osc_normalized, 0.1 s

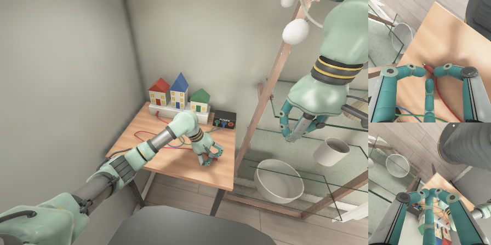R 410 -181 330, 0 -1 -100, -14 99 -1, 0, tips 0 -9 146, 7 2 147, -6 3 147. L 523 -24 22, 4 -51 -86, -90 35 -25, 19, tips 0 18 133, 16 -9 132, -15 -9 133. Base. Head 12 43. Camera 107 16 611, 71 15 -69, 21 -98 0

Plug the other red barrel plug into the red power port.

[0.000, 0.000, 0.000, 0.000, 0.000, 0.000, 1.00, 0.000, 0.000, 0.000, 0.000, 0.000, 0.000, 0.000, 0.000, 0.000, -0.001, 0.001, -0.024, -0.005, 0.001, 0.005, 0.72, 0.000, 0.000, 0.000, 0.000, 0.000, 0.000, 0.000, 0.000, 0.000, 0.000, 0.000, 0.000, 0.000, 0.000]
